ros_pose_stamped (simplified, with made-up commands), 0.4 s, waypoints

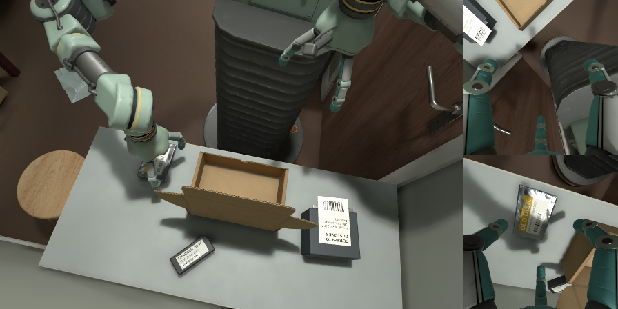R 508 -175 885, 0 0 -100, 12 99 0, 116, tips 0 -66 146, 57 33 146, -57 33 146. L 284 134 1102, 0 0 -100, 0 -100 0, 142, tips 0 82 147, 71 -41 147, -71 -41 147. Base. Camera 696 65 1534, -37 -9 -92, -33 94 4
right_pose: {position: {x: 0.5078, y: -0.1751, z: 0.8849}, orientation: {x: 0.061, y: 0.998, z: -0.002, w: 0.001}}
right_gripper: {position: 0.1157}
right_thumb: {thumb_x: 0.0000, thumb_y: -0.0659, thumb_z: 0.1464}
right_index: {index_x: 0.0569, index_y: 0.0330, index_z: 0.1464}
right_middle: {middle_x: -0.0569, middle_y: 0.0331, middle_z: 0.1464}
left_pose: {position: {x: 0.2836, y: 0.1342, z: 1.1017}, orientation: {x: -1.000, y: 0.000, z: 0.001, w: 0.000}}
left_gripper: {position: 0.1421}
left_thumb: {thumb_x: 0.0000, thumb_y: 0.0820, thumb_z: 0.1466}
left_index: {index_x: 0.0711, index_y: -0.0411, index_z: 0.1465}
left_middle: {middle_x: -0.0711, middle_y: -0.0410, middle_z: 0.1465}
base: {forward: 0.0000, left: 0.0000, turn_left: 0.000}

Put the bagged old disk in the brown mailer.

right_pose: {position: {x: 0.5023, y: -0.2032, z: 0.8624}, orientation: {x: 0.191, y: 0.982, z: -0.001, w: 0.002}}
right_gripper: {position: 0.1162}
right_thumb: {thumb_x: 0.0000, thumb_y: -0.0662, thumb_z: 0.1463}
right_index: {index_x: 0.0574, index_y: 0.0331, index_z: 0.1464}
right_middle: {middle_x: -0.0574, middle_y: 0.0332, middle_z: 0.1461}
left_pose: {position: {x: 0.2836, y: 0.1342, z: 1.1017}, orientation: {x: -1.000, y: 0.000, z: 0.000, w: 0.000}}
